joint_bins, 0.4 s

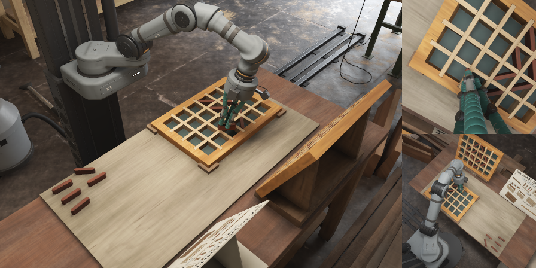R joints -42 27 47 67 -36 94 93, 574 171 90, -17 -19 -97, -96 25 12, 15. Torso joints 653. Base. Camera 1186 -592 963, -50 52 -69, 72 70 1

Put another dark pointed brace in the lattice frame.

128 122 138 117 131 131 135 18 128 128 128 128
